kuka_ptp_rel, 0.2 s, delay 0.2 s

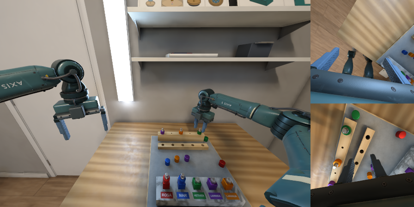R joints 90 71 -88 79 -90 92 -92, 471 -489 162, 0 0 -100, -98 -18 0, 40. L joints 110 19 -91 79 -72 99 -119, 492 62 305, 0 0 -100, 0 -100 0, 110. Torso joints 433. Base. Camera 114 -38 546, 84 -37 -40, -41 -91 0

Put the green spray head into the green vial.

R: PTP_REL {A1 -1.76, A2 -3.89, A3 -0.01, A4 -9.96, A5 -0.08, A6 -2.09, A7 -19.34}
L: PTP_REL {A1 0.02, A2 0.05, A3 0.01, A4 0.09, A5 0.01, A6 -0.01, A7 0.04}
